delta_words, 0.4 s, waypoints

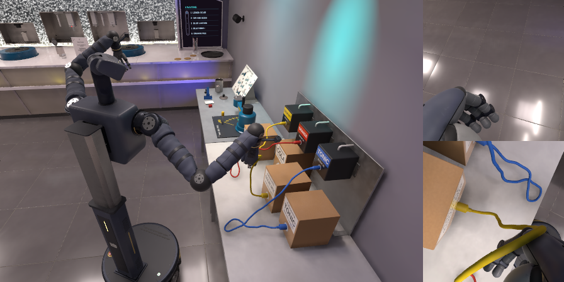R 203 743 945, 6 66 75, -13 75 -65, 16, tips 15 31 124, 23 62 126, 6 62 125, -10 40 66, -21 39 60. L -572 499 1634, 48 88 -7, 67 -41 -62, 44, tips 14 -17 125, 21 -77 125, 4 -76 126, -12 -77 121, -28 -79 109. Base. Camera 1015, 0 56 83, 100 0 0

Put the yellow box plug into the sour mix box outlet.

R left 5 up 20 near 4 tipnear 1 ccw 1 tipleft 1t500500500i500500500m500500500r500500500l501500500 L left 2 tipaway 0t500500500i500500500m500500500r500500500l500500500 B500500500
